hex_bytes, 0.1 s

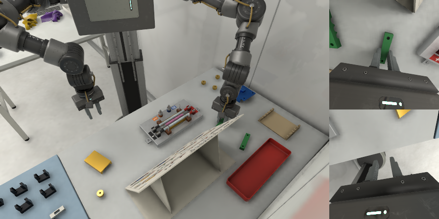R -318 674 608, 0 100 0, -80 0 -60, 32. L 252 777 639, 0 100 0, -78 0 63, 19. Base. Camera 797, -2 73 68, 100 2 0

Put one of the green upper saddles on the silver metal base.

800800800800800800B458038037C2800800800FFF800800800
